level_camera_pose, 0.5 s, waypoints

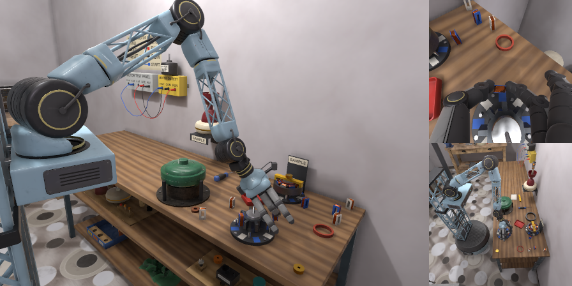R 235 497 839, 63 78 -2, 1 -3 -100, 20, tips 0 -24 175, 30 98 175, 0 19 177, -30 97 175. Base. Camera 583, 1 29 96, 100 -3 0
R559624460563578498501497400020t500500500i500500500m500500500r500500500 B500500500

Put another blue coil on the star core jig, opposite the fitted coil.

R556626457563577503508497400005t500516494i500497501m500476490r500498501
